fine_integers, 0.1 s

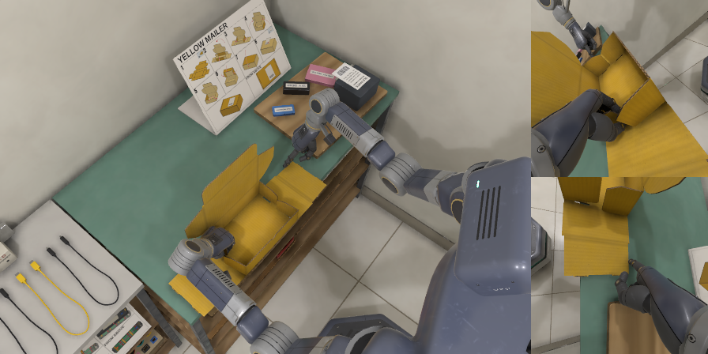R 568 -343 806, -25 -33 -91, 56 72 -42, 0, tips 36 83 86, 26 143 98, 5 40 64, -10 37 59, -21 38 55. L 570 103 796, 9 -1 -100, -3 100 -2, 0, tips 16 -46 122, 21 -59 124, 4 -59 124, -12 -59 121, -28 -60 109. Base. Camera 148 424 2039, 33 -41 -85, -78 -63 0
56845,-34334,80630,-9491,-27893,6088,0,3566,8286,8618,2616,14317,9757,539,4016,6385,-966,3735,5882,-2132,3756,5461,57048,10299,79636,-499,30468,-235,0,1554,-4561,12227,2093,-5908,12355,430,-5936,12435,-1202,-5932,12128,-2772,-6040,10899,0,0,0

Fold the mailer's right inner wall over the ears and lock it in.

56588,-34378,80442,-9384,-27840,6181,0,3587,8337,8625,3116,14117,9857,540,3952,6438,-978,3741,5853,-2102,3775,5559,56910,10329,78637,-448,30515,-76,0,1651,-5463,11898,2079,-5631,12330,433,-5812,12396,-1285,-5883,12073,-2703,-6122,10894,-4,-2,-1
